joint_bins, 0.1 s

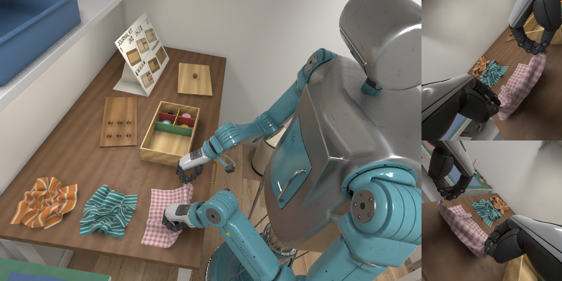R joints 16 13 -46 117 -4 -86 38, 395 -48 117, 1 1 -100, 98 18 1, 0, tips 16 45 122, 22 55 124, 4 53 123. L joints 8 17 -30 121 4 -81 23, 402 123 109, 0 0 -100, -98 22 0, 0, tips 14 -45 122, 25 -53 124, 5 -50 122. Torso joints 401. Base. Camera 377 501 853, -4 -72 -70, -99 -8 14

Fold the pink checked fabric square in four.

131 128 131 131 131 125 127 0 128 128 128 128 128 128 128 128 128 132 126 128 130 129 124 128 0 128 128 128 128 128 128 128 128 128 128 128 128 128
